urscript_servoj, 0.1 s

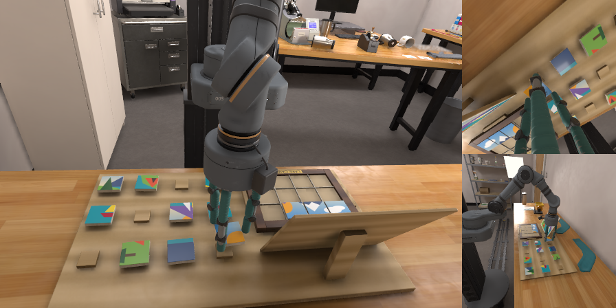R joints -20 35 36 100 -14 51 -34, 577 -51 65, 0 -1 -100, 10 -100 1, 59. Torso joints 736. Base. Camera 931 -130 483, -81 16 -56, 14 99 8
servoj([-0.3462, 0.6164, 0.6265, 1.7521, -0.2422, 0.8880, -0.5969])
rq_move(138)
set_torso([0.736])
set_base([0.000, 0.000, 0.0000])

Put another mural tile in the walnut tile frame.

servoj([-0.3677, 0.6122, 0.5738, 1.8300, -0.2338, 0.8715, -0.8259])
rq_move(159)
